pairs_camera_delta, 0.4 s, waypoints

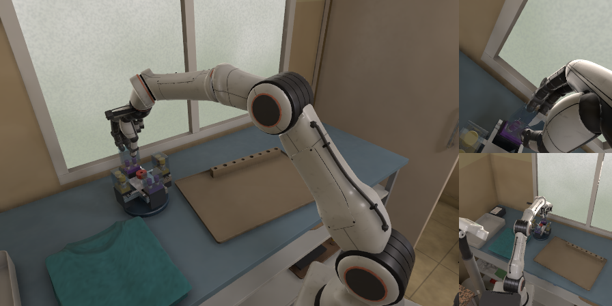R -345 -15 1011, -6 83 55, -70 -43 57, 30, tips 21 42 176, 33 93 178, 8 93 177, -14 61 80, -31 59 72. Base. Camera 709, 1 -85 -52

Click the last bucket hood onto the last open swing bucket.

position x=-1 y=+13 z=+7 rotation rx=+0.0 ry=+0.0 rz=+0.1 grip=-15 thumb thumb_x=+4 thumb_y=+32 thumb_z=-11 index index_x=-2 index_y=-16 index_z=-5 middle middle_x=+0 middle_y=-14 middle_z=-6 ring ring_x=+0 ring_y=+0 ring_z=+0 little little_x=+1 little_y=+0 little_z=+1 | base forward=+0 left=+0 turn_left=+0.0
